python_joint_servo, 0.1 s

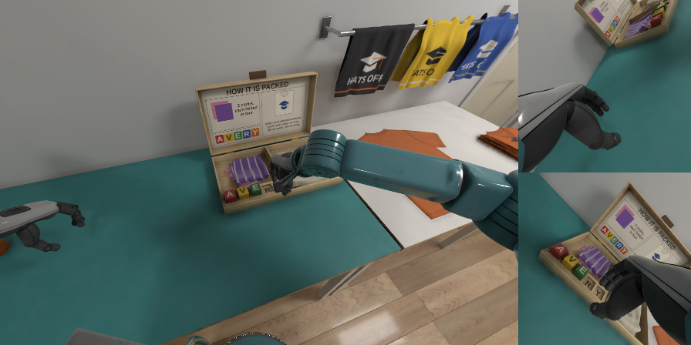R joints 85 22 -86 102 47 -68 55, 516 13 907, 1 0 -100, 85 52 1, 37, tips 15 21 124, 21 73 125, 4 73 125. L joints 34 122 -77 123 37 2 57, 294 511 881, 0 0 -100, -100 7 0, 47, tips 15 -16 124, 22 -78 125, 4 -78 125. Torso joints 273. Base. Head 10 47. Camera 161 13 1327, 68 12 -73, 17 -99 0
right.servo_j([1.482, 0.376, -1.509, 1.789, 0.819, -1.180, 0.958])
right.gripper.move(0.037)
right.move_thumb(0.015, 0.021, 0.124)
right.move_index(0.021, 0.073, 0.125)
right.move_middle(0.004, 0.073, 0.125)
left.servo_j([0.590, 2.136, -1.338, 2.140, 0.647, 0.032, 0.996])
left.gripper.move(0.047)
left.move_thumb(0.015, -0.016, 0.124)
left.move_index(0.022, -0.078, 0.125)
left.move_middle(0.004, -0.078, 0.125)
torso.move(0.273)
base.move(0.000, 0.000, 0.000)
head.move(0.169, 0.815)

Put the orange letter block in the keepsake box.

right.servo_j([1.490, 0.479, -1.522, 1.839, 0.859, -1.129, 0.907])
left.servo_j([0.526, 2.134, -1.357, 1.990, 0.665, 0.149, 1.025])
left.move_index(0.021, -0.077, 0.125)
